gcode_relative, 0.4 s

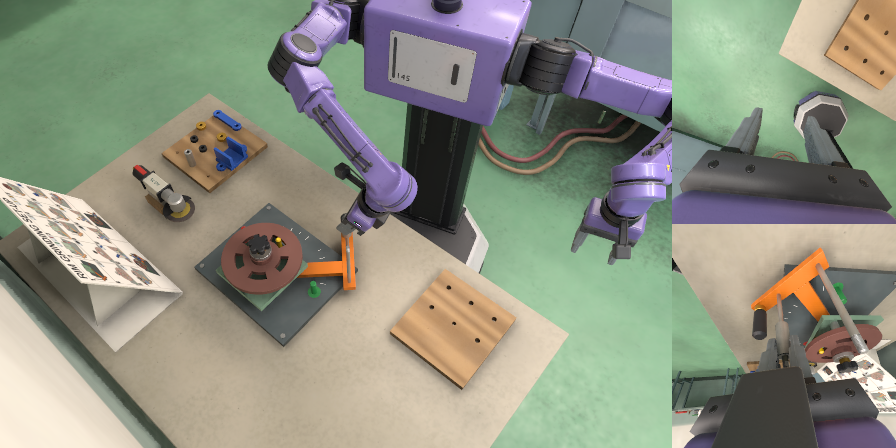R 510 -35 970, -2 -47 -88, 100 -2 0, 18. L 401 451 1022, 0 0 -100, 1 -100 0, 59. Base. Camera 1120 276 1965, -50 -28 -82, -43 90 -4

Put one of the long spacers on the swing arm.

T1 G91 G1 X-0.1 Y-0.1 Z-49.2 A0.0 B0.0 C0.0 S0.0
